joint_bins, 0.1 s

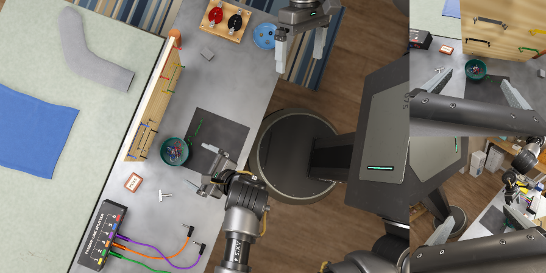R joints 84 51 -49 134 -64 39 -122, 343 -134 392, -25 73 -63, 74 57 37, 110. L joints 94 31 -111 130 -62 -55 -16, 532 154 169, 70 -20 -69, -27 -96 0, 110. Torso joints 823. Base. Camera 513 142 1088, 1 -8 -100, -98 -20 0

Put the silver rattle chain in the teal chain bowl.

127 129 128 129 128 127 127 255 127 128 128 128 128 127 129 255 130 128 128 128
